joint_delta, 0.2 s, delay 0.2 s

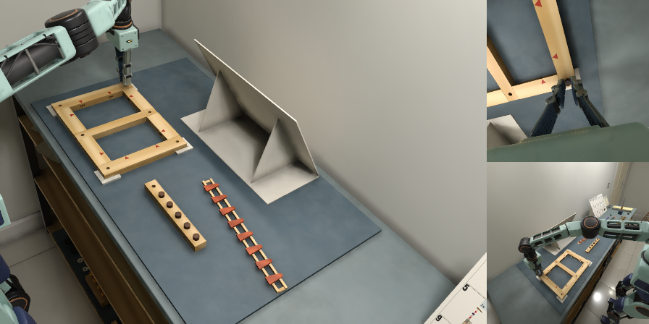R joints -18 87 66 37 111 -78 -127, 602 392 60, 0 0 -100, 1 100 0, 15. Torso joints 455. Base. Camera 11 -841 974, 50 54 -68, 79 -61 10

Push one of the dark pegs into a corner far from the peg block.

R498509498496497508499495
